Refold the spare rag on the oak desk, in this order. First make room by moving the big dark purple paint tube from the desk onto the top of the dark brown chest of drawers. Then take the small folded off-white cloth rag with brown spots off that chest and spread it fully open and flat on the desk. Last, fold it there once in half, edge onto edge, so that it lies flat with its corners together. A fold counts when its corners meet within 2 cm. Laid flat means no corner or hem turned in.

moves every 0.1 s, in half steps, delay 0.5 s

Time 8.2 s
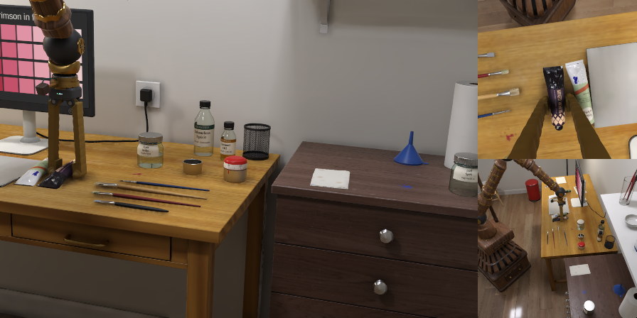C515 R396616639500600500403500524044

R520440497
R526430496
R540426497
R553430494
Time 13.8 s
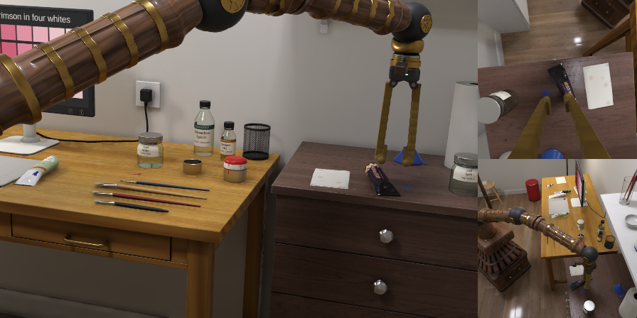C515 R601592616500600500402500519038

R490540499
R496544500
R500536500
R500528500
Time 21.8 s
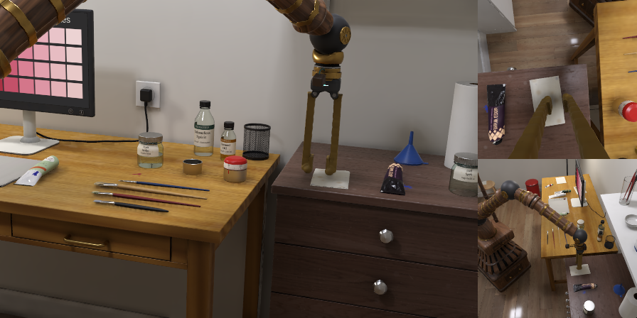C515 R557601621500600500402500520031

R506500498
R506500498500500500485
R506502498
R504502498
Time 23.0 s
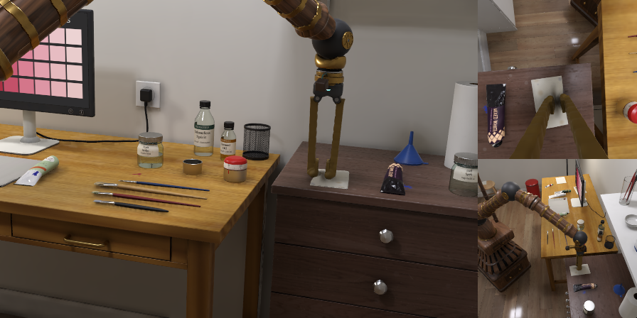C515 R559603621500600500402500519016

R504502498500500502492
hold
R504502500
R506502498500500502500
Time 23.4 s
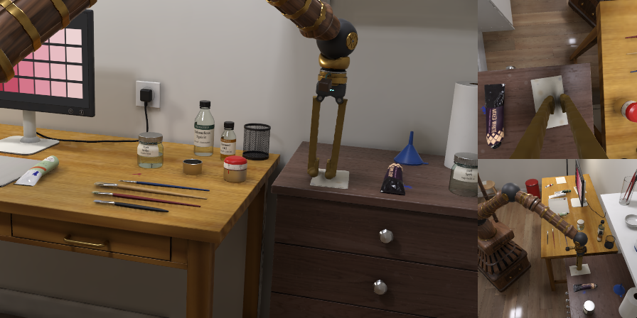C515 R559603621498600501402497519016

R506502498500500502494
R506502498502500502500
R504502498502500502495
R502502498500500502500
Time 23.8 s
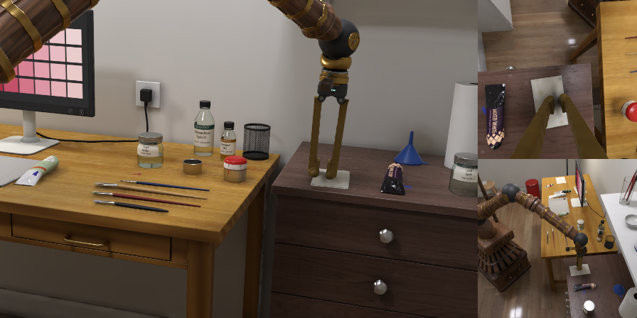C515 R559603620497600501402497519014

hold
hold
hold
R500502500
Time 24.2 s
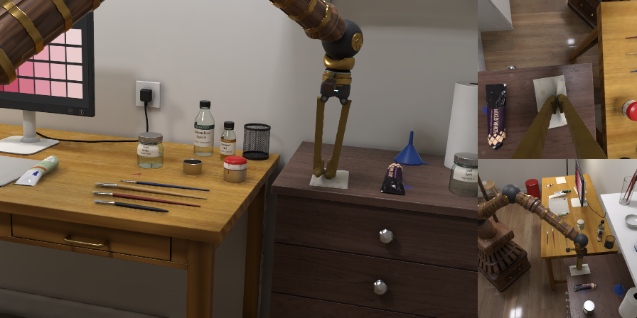C515 R561603620495600501402495519002

hold
hold
hold
hold
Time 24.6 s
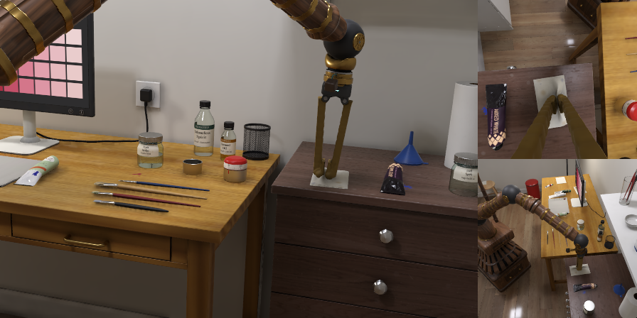C515 R561603620495600501402495519001

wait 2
R506484498
R510464497500500498500
R516442497500500496500
R518430497498500494500
R518424495498500494500
R516422497
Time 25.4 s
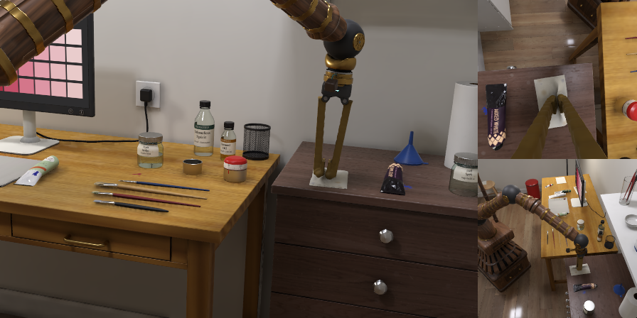C515 R561603620495600501402495519001

R510416497498500496500
R504412500
R496406502
R488408503
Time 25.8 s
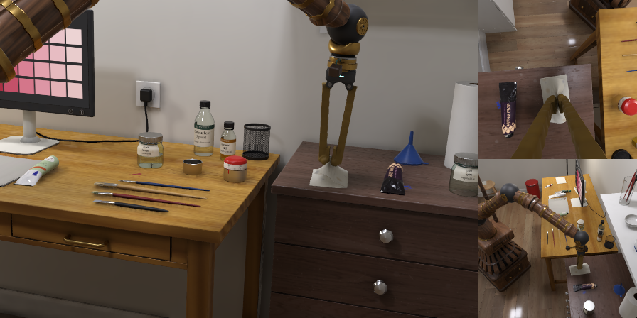C515 R564593620497600501402497519001

R475418510500506500500
R463438515502512502500
R455462519504520502500
R448476522504530504500
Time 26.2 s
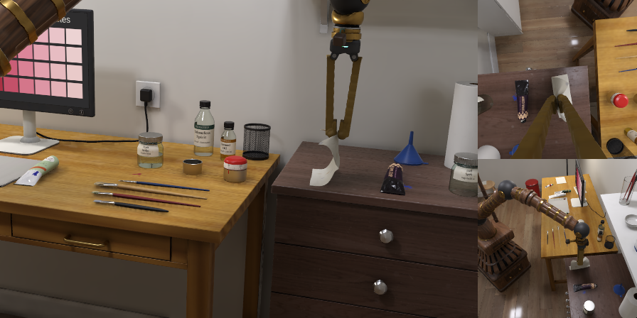C515 R566575619500600500402500519001

R442488528504534504500
R436496532504534504500
R434496531506536502500
R432500531506536504500
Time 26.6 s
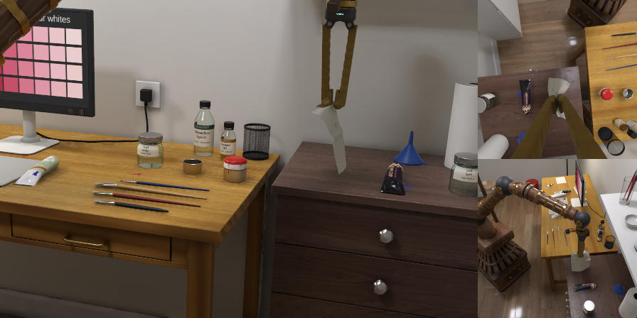C515 R561558621500600500403500523001

R432498531506534504500
R432500531504534504500
R432500533504536504500
R432498531506536504500
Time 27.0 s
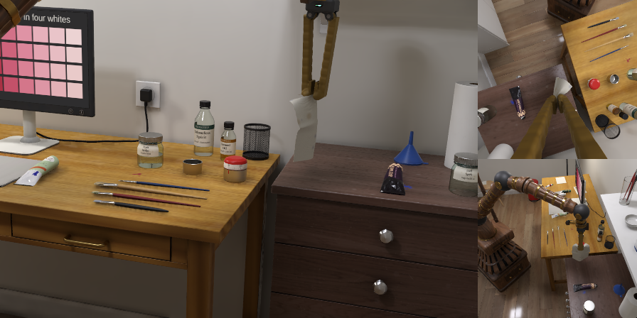C515 R547555628499600504412497548001

R432496531506534502500
R434500531506534502500
R434500531506534504500
R432498531506534504500
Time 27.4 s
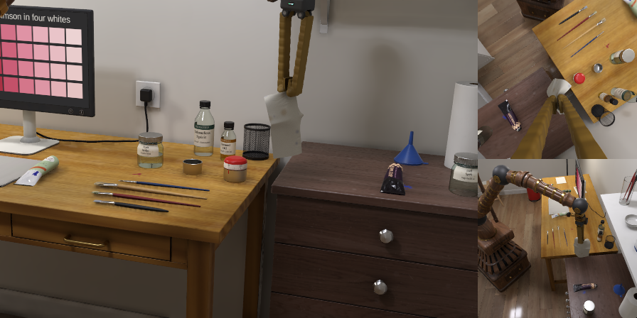C515 R535555634498600507426494567001

R432498531506534504500
R432498531506536504500
R434498531504536504500
R432500531504534504500
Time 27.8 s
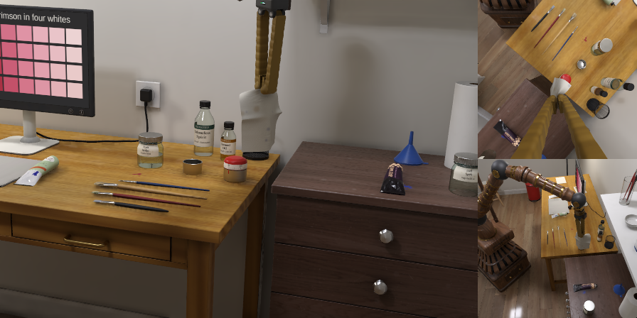C515 R520555641499599511446490583001

R432498531506534502500
R432498531506534502500
R434498531506534502500
R432502531504534504500
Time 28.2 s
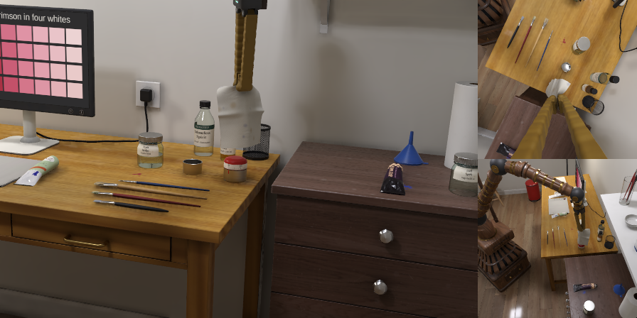C515 R506555647500599515469486594001

R432500529506536504500
R430500529506534504500
R422498531504522502500
R415500534504508502500
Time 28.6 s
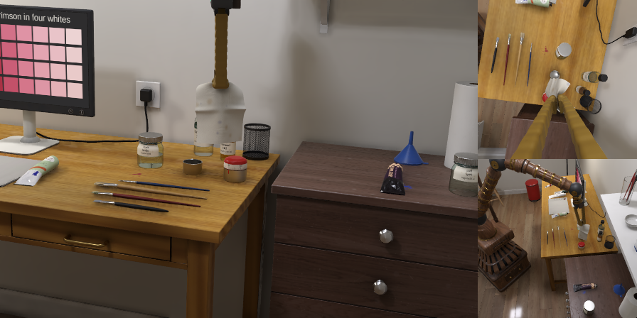C515 R491555654503598518494483598001

R405502538504502502500
R401502537504500502500
R399500537504500500500
R397500537
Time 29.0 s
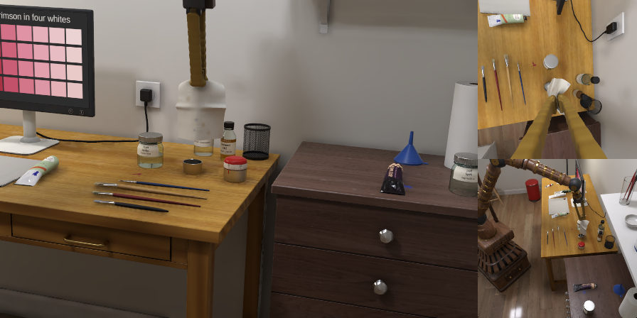C515 R477555661505598520520479596001

R397502537504500500500
R399506535
R408516532504498500500
R418530530
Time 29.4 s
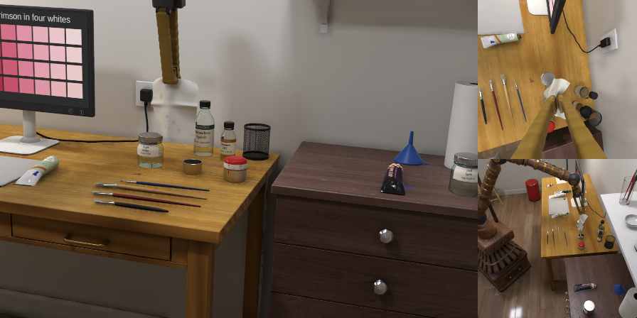C515 R457556668506597522524477594001

R436546526
R453558519
R467566516
R471566512
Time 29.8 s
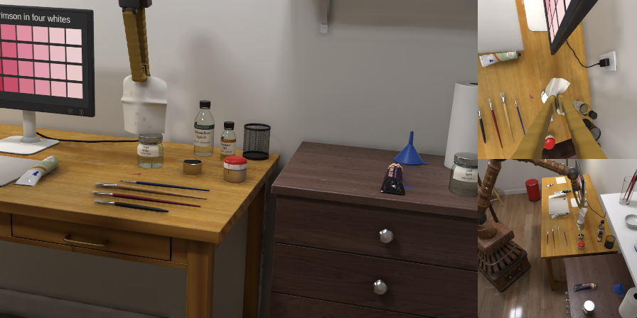C515 R435556676507597524524475594001

R477554510
R485540507
R494522502
R498506500
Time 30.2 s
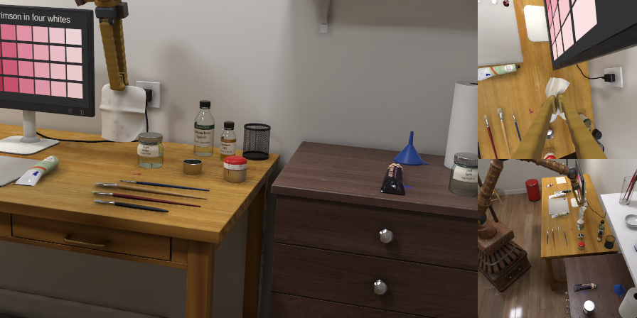C515 R421566682507597525523474594001

hold
hold
hold
hold
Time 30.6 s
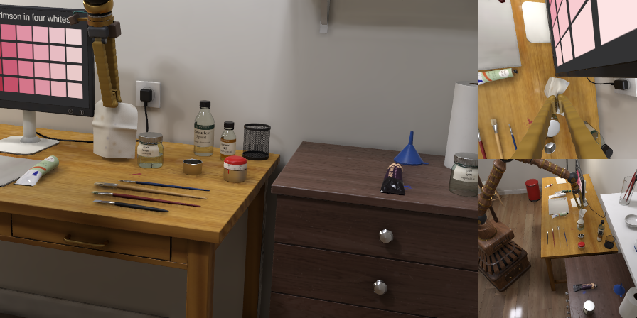C515 R416578684507597525523474594001

hold
hold
hold
hold
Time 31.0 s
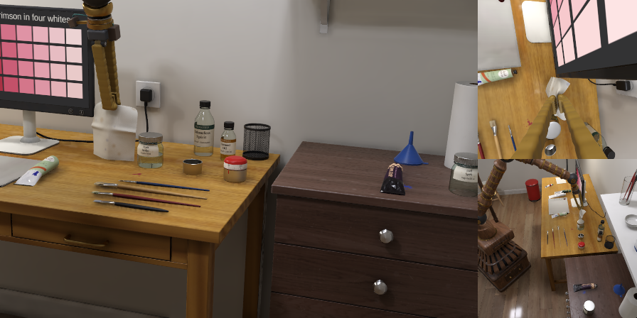C515 R416578684507597525523474594001

hold
hold
R498516494
R497532488
